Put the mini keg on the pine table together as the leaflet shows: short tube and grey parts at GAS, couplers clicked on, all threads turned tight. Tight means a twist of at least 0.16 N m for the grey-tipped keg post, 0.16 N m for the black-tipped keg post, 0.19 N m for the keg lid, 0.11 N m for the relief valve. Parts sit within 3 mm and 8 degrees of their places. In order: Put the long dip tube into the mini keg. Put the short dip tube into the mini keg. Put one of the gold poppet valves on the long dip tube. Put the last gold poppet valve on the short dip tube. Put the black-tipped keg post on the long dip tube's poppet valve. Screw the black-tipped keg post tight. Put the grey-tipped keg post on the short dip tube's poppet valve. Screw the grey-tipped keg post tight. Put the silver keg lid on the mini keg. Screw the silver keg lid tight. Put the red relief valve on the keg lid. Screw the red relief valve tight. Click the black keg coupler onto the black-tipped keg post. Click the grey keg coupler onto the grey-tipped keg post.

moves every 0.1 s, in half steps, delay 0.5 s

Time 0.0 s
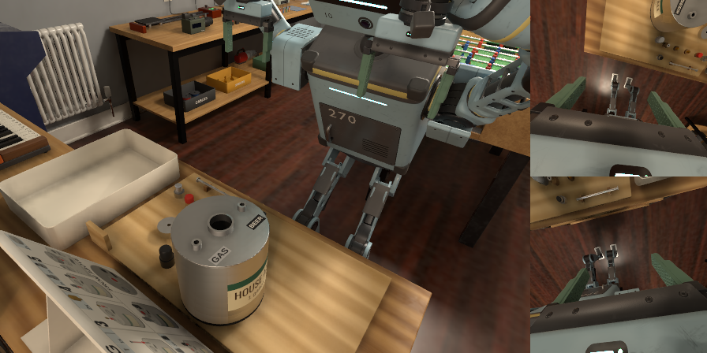C537 R490571471500600500418500557110e476529546 L556559383499600500417499556110e625541389

hold
B503502500
B512508500
B524516500
B535523500
B543528500
B548531500
B549532499
B547531499
B542528500
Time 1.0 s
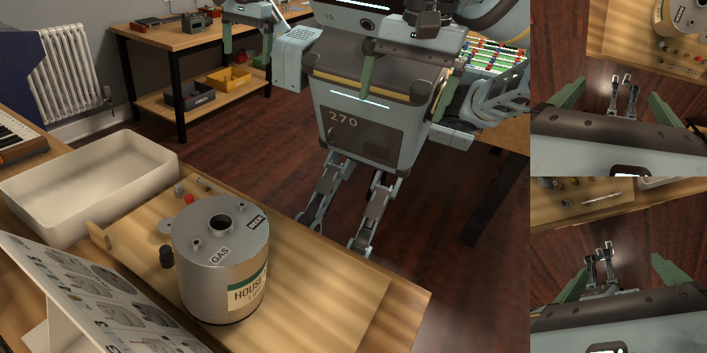C537 R490571461500600499418501557110e476529536 L556559373499600500417500556110e625541379

B535523500
B524516500
B513508500
hold
hold
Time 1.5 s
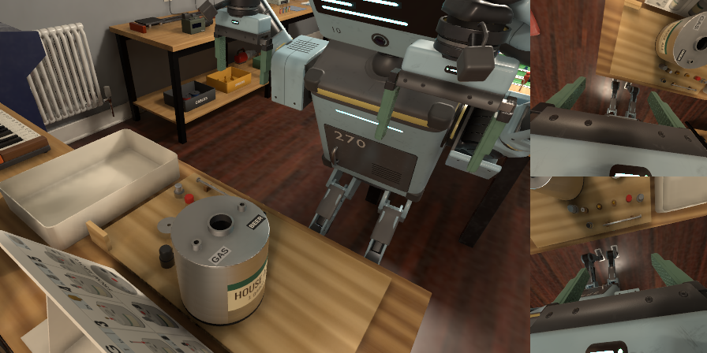C537 R489571429500600500418500557110e476529506 L555559342499600500417499556110e624541349

hold
hold
hold
hold
hold
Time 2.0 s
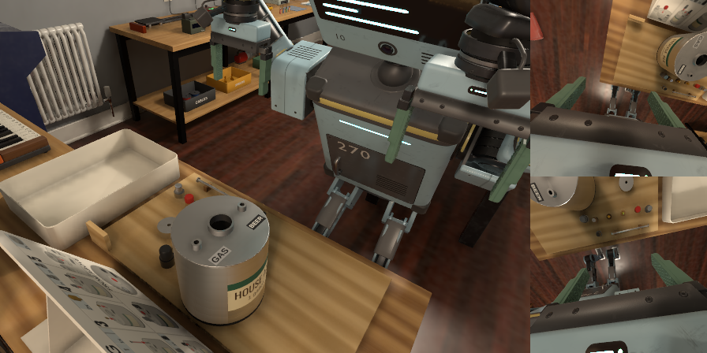C537 R489571422500600500418500557110e475529497 L555559334499600500417499556110e624541341

hold
hold
R498500501
R493498504498502501500
R486496509498504501500
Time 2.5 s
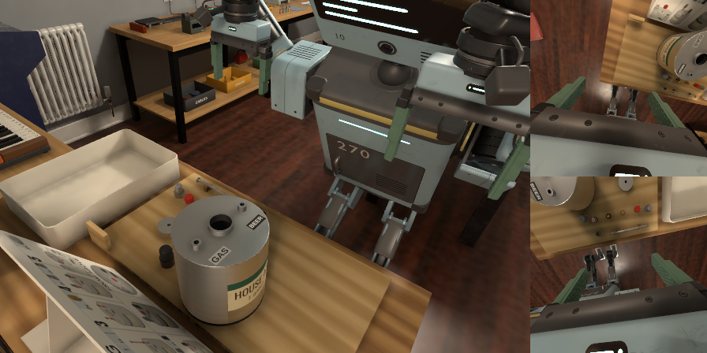C537 R489571422500600500418500557110e475529498 L555559334499600500417499556110e624541341

R483494511497506500500e504502517
R480494514496508501500e507502523
R476492518496508501500e506506526
R471492522496508501500e503510529
R468492524494510502500e504512533
R465492527494512502500e504514536
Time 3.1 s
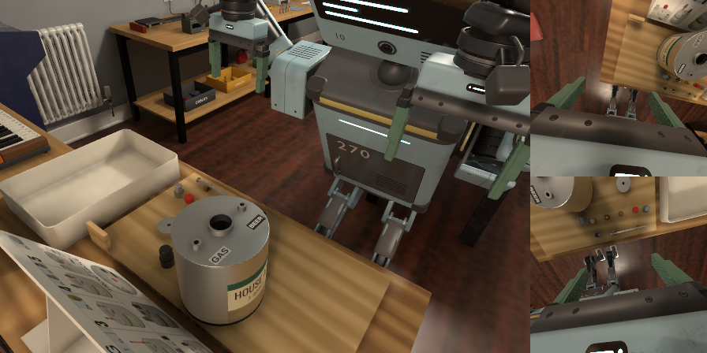C537 R486570424500600499420501559110e475530500 L555559334499600500417499556110e624541341

R462492532494512500500e504516539
R460494536493512498500e505520543
R458496540492514499500e503524544
R460498542492514499500e502530546
R458500543492514499500e502532543
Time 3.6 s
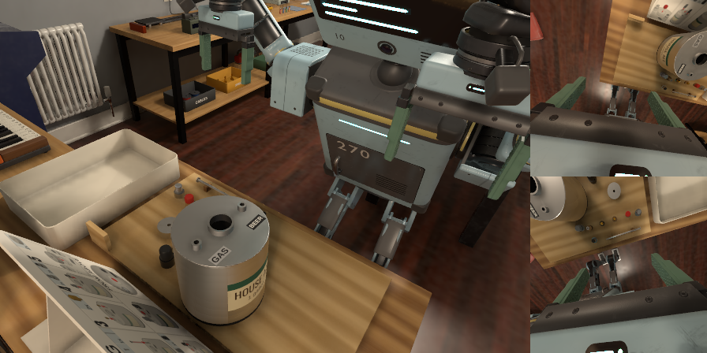C537 R478568430498600494425503566110e477533508 L555559334499600500417499556110e624541341

R458506543492512496500e502534543
R458510546492512496500e499540543
R459514545492512494500e498544541
R461518543492510494500e497546537
R462522542492510494500e496550535
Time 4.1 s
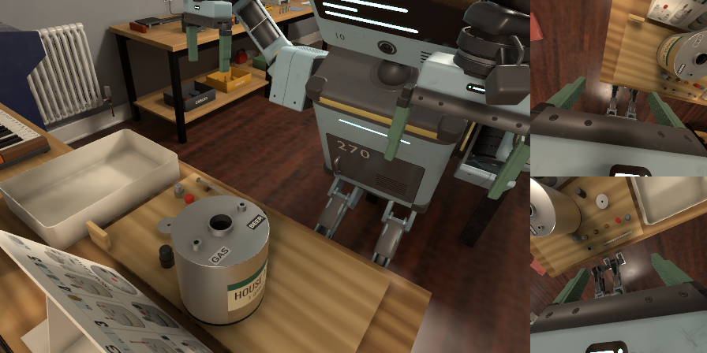C537 R467567441499599486434510575110e477540520 L555559334499600500417499556110e624541341

R464526538492508494500e492554531
R467530533492506491500e489554525
R469536529492504491500
R472538523494500492500
R476540515495498491500e482554507
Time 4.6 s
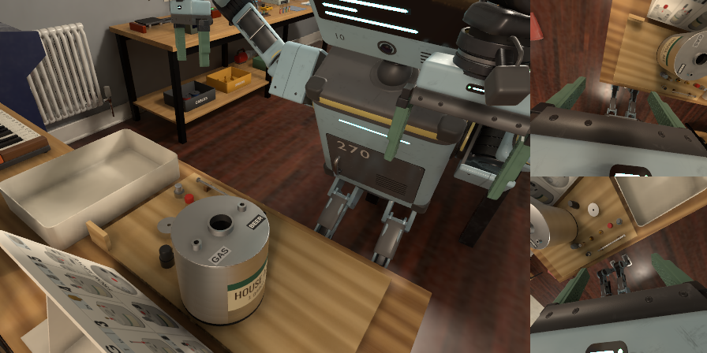C537 R456571453502597478443520580110e476552531 L555559334499600500417499556110e624541341

R478540508495498491500e477554498
R479540500496496493500e475552492
R482540494498494494500e474550488
R487538488499492493500e473546484
R489536483500490494500e472538476
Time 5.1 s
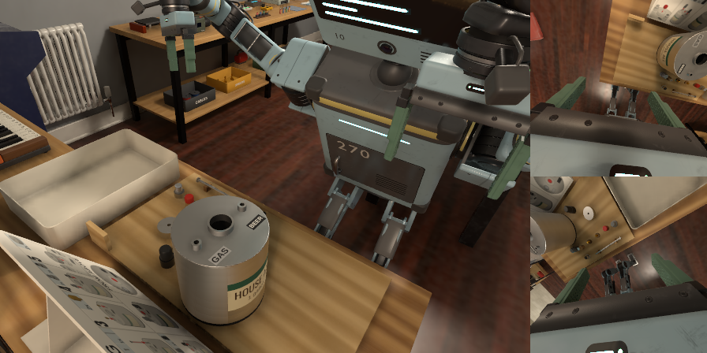C537 R448581460510595471447530579110e473567536 L555559334499600500417499556110e624541341

R489534478500488497500e471534472
R491530474502488499500e471534472
R494524471503488500500e471526469
R495520470504486502500e474516467
R497516469505486503500e474508467
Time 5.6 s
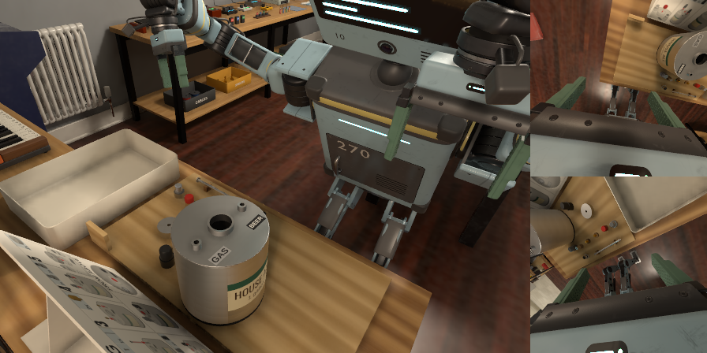C537 R444592458518593469445536575110e466580532 L555559334499600500417499556110e624541341

R497514469505486503500e478506464
R498510470507488505500e479504466
R500506472508488506500e479500463
R498502473508488509500e483490467 Le500498500
R497500474508490509500e487488469
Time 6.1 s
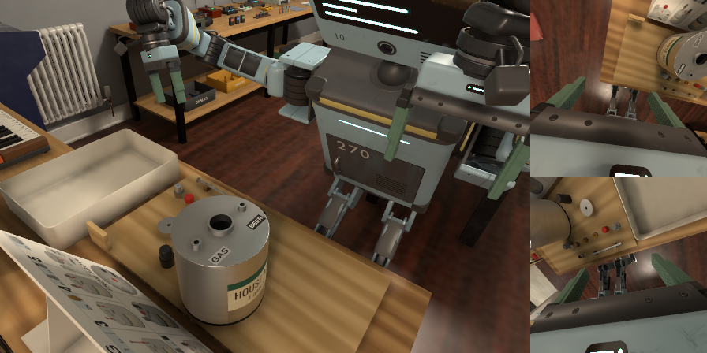C537 R442598450522594475436533569110e459586524 L555559334499600500417499556110e624541341

R495494475509490511500e487482466
R496492477509490511500e490480469
R496494483509492511500e492480475
R497492487509492511500e495482481
R495490488506494510500e496480483
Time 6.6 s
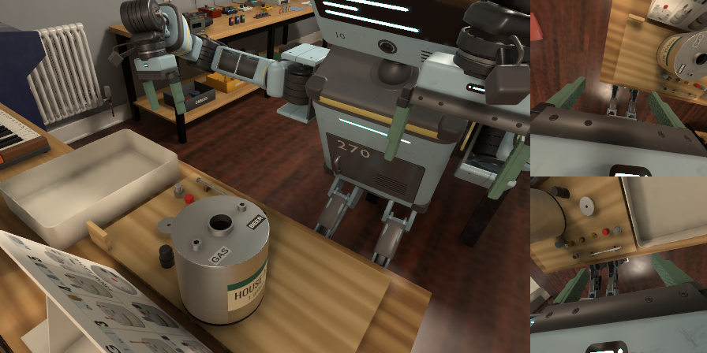C537 R442600443519597483427525564110e454585515 L555559334499600500417499556110e624541340

R495490488506496510500e497480484
R495490491508496509500e497480484
R496490493506496508500e498480486
R496490495505498506500e499484490
R497492497504498507500e499486490
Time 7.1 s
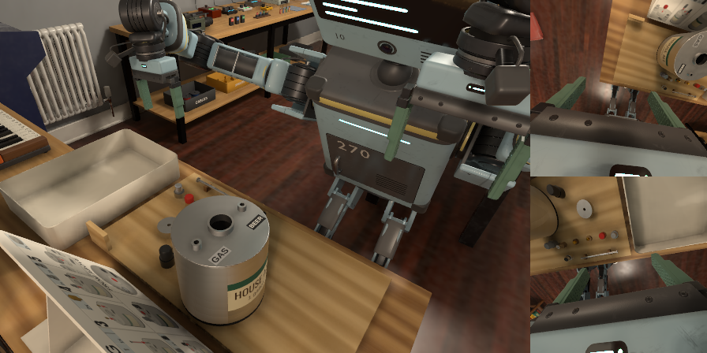C537 R441598438510599492420513559110e451580508 L555559334499600500417499556110e624541341

R497492497504498507500e500488494
R497494500504498505500e500490494
R497496500e500494497
R499498498501500502500
hold
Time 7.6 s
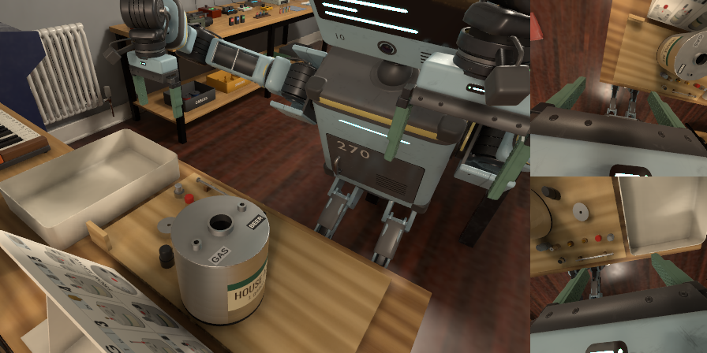C537 R439595436503600498418504557110e451575505 L555559334499600500417499556110e624541341

R500500500
hold
hold
R512518505503520497460 L480512501500504500460
R527540511506542495460 L456526503500508500460
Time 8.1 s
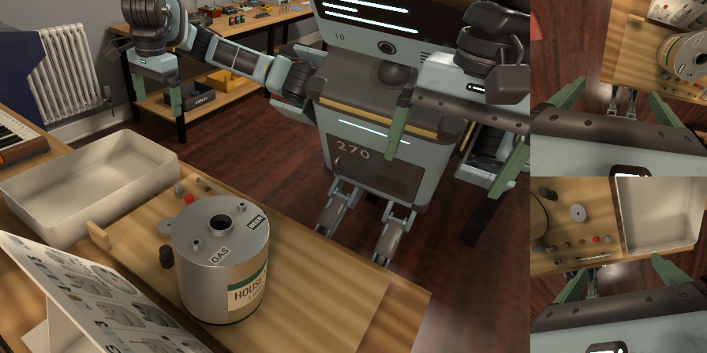C537 R439594436500600500417500556110e451573504 L555559334499600500417499556110e624541341

R538566515508562491460 L429540505499512498460
R547582518510578487460 L413548505499514498460
R548592517509588482460 L407554508500522500460
R546596511504592481462 L404554507500532500470
R539596506502594480500 L404554507500534500500e416524524
R532596504499592480500 L404554507500530500500
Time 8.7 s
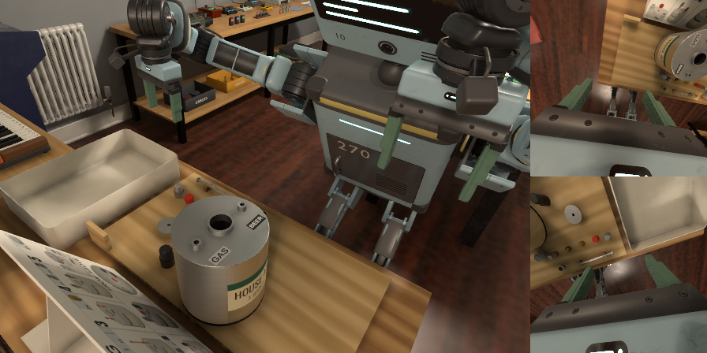C537 R444602438504600503436500577076e451577507 L547564335500600500420500560074e617542341

R524594501496588480500 L409550506498526501500
R517586499494578484500 L420544505498522501500
R509564498495558488500 L443532504498516501500
R506540498496538493500 L463520503500510500500
R503518497497520497500 L484508500
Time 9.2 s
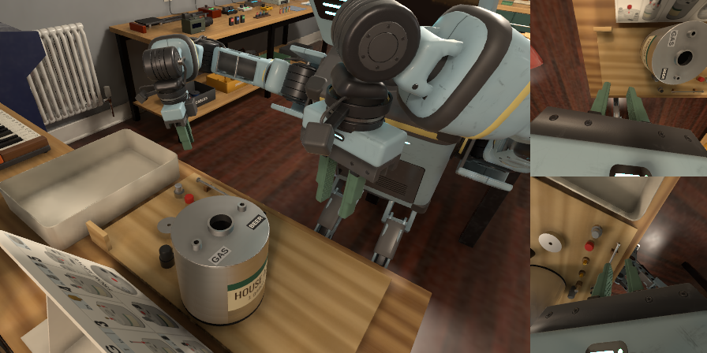C537 R456628441522597497515500599023e455588518 L521578337501600501438500579030e593549346

hold
L502500499
L500500500
hold
hold
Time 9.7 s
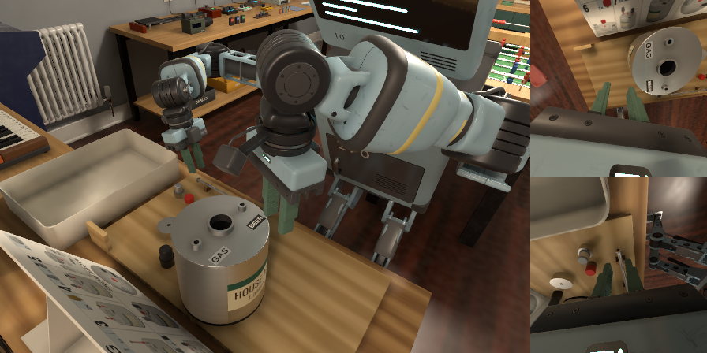C537 R458643441527595482559499581023e460593526 L507586338501600500449500586030e579555354

hold
R498516504
R497532505497502500500
R497538505
R498536504
R500532503
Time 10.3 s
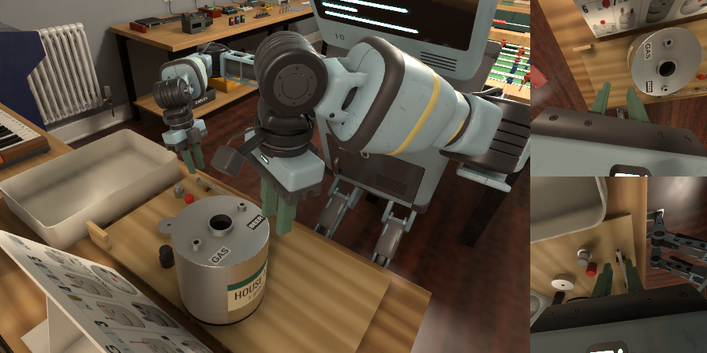C537 R458643441526595481559499581023e460593526 L508586338501600500449500586030e579555353

R500526500
R500516500
hold
hold
R500500500500500500477
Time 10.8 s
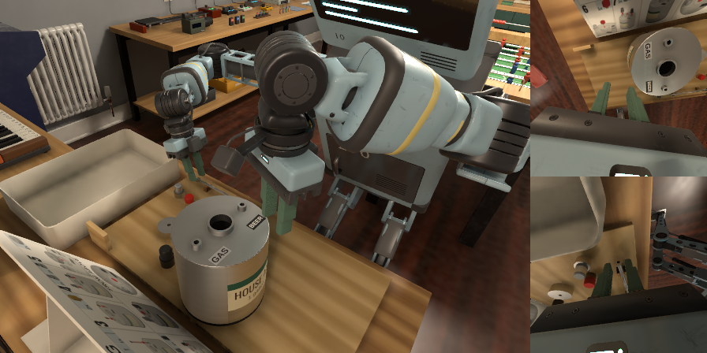C537 R458652442526594480560500580023e461594527 L508586338501600500449500586030e579555353

hold
hold
hold
hold
hold
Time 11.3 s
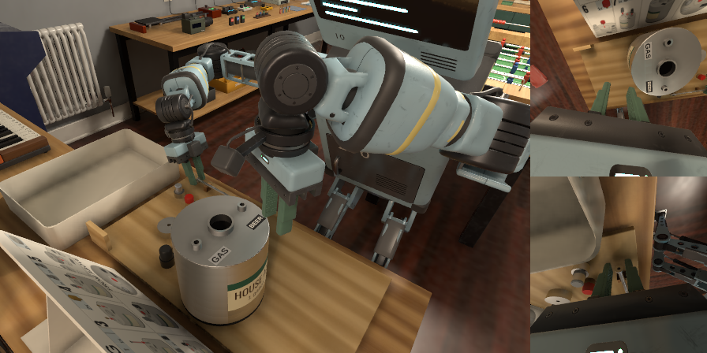C537 R458654442526594480560500580018e461594527 L508586338501600500449500586030e579555353

R502478499
R505454496503496503500
R513438484509480514500
R520434470515462524500
R523430459517452533500
R525426455514448535500e458450413 Le500500500
R524422454511448538500
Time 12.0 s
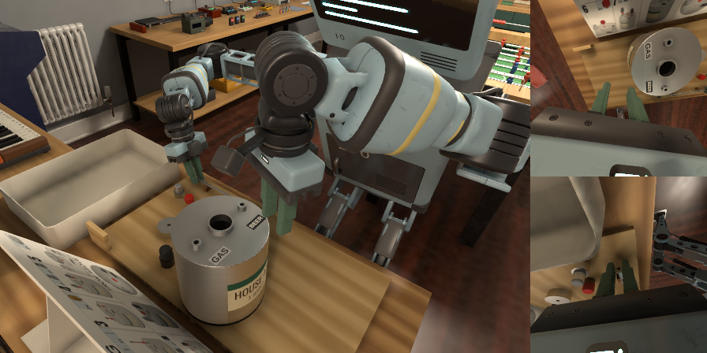C537 R458651442526595480559500580014e461593527 L507586338501600500449500586030e579555353

R524420454507448539500
R524424451504450539500
R523422449501450538500
R523424447497448537500e501438436
R525424445493448538500
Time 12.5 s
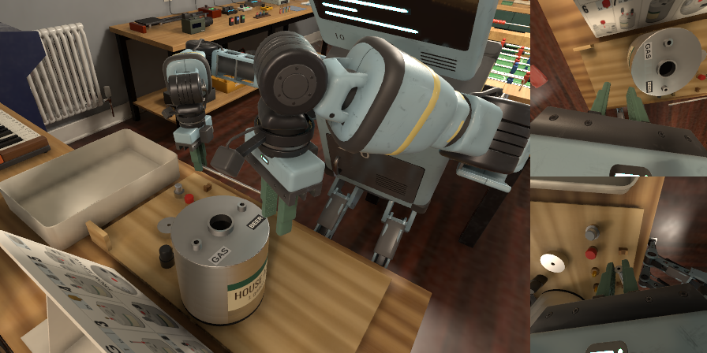C537 R463632432504600498524501597014e451582507 L507586338501600500449500586030e579555353

R523426444487448537500
R522430445484448534500
R523434444483448533500e504484473
R525432442479448531500e503492479
R530428436476452528500e499498477
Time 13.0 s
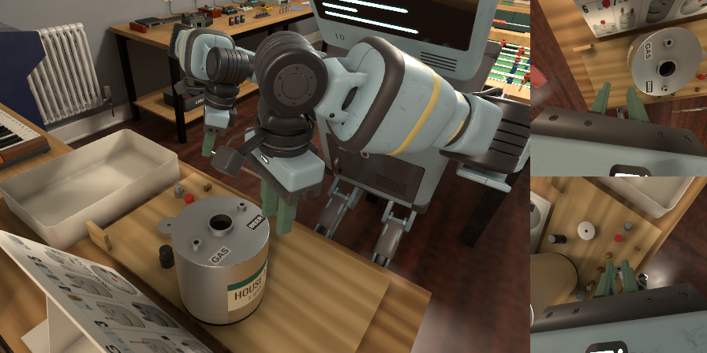C537 R470611418470595493476500597014e449566488 L508586338501600500449500586030e579555353

R534422429474454525500e502494472
R538420424472452523500e499500474
R540418417470450520500e495510475
R538422418467450517500
R539426420465448514500
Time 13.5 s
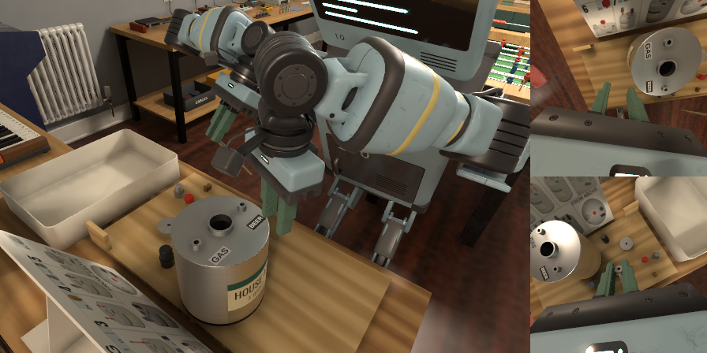C537 R476591403454579459434500575014e451561480 L508586338501600500449500586030e579555353

R537432427463448512500
R534442435465452508500
R524464454474466503500
R515486471484480500500
R507498486
